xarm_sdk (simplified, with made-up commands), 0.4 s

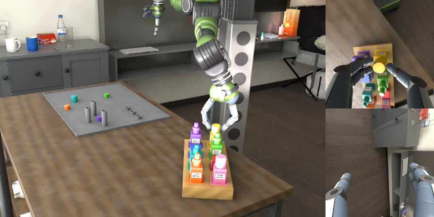R 225 -540 275, 26 -58 -77, 31 -71 63, 126, tips 0 -75 146, 12 74 147, -12 74 147. L 116 600 110, 12 -5 -99, -91 39 -13, 28, tips 0 23 144, 12 -23 146, -12 -22 146. Base. Camera 431 1627 574, -12 -92 -36, -99 12 2
right.set_servo_cartesian([224.5, -539.5, 275.3, 140.7, -0.1, 24.0])
right.set_gripper_position(850)
right.move_thumb(0.0, -74.8, 145.6)
right.move_index(11.5, 73.6, 146.7)
right.move_middle(-11.5, 73.6, 146.7)
left.set_servo_cartesian([115.6, 600.1, 109.9, -172.6, 0.0, -113.1])
left.set_gripper_position(191)
left.move_thumb(0.0, 22.9, 144.3)
left.move_index(11.5, -22.9, 145.8)
left.move_middle(-11.5, -22.1, 146.3)
base.move(0.0, 0.0, 0.0)

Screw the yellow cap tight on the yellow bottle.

right.set_servo_cartesian([224.6, -539.3, 275.4, 140.7, -0.1, 24.0])
left.set_servo_cartesian([116.0, 600.4, 112.1, -177.2, -0.1, -63.5])
left.set_gripper_position(227)
left.move_thumb(0.0, 26.1, 145.3)
left.move_index(11.5, -25.1, 146.8)
left.move_middle(-11.5, -25.1, 146.2)
base.move(-0.1, 0.0, 0.0)
